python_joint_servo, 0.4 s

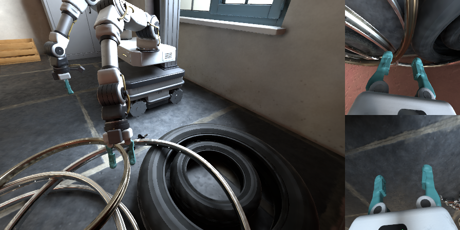R joints -32 56 -4 83 5 41 27, 471 57 225, 0 0 -100, 0 100 0, 72. L joints 34 69 -25 71 18 14 7, 423 658 223, 17 53 -83, -88 46 12, 39. Torso joints 62. Camera 499 978 598, -51 -65 -56, -80 60 4
right.servo_j([-0.567, 0.978, -0.066, 1.455, 0.084, 0.711, 0.466])
right.gripper.move(0.072)
left.servo_j([0.585, 1.208, -0.429, 1.231, 0.312, 0.240, 0.124])
left.gripper.move(0.039)
torso.move(0.062)

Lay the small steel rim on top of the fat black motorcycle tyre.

left.servo_j([0.616, 1.350, -0.422, 1.119, 0.322, 0.201, 0.144])
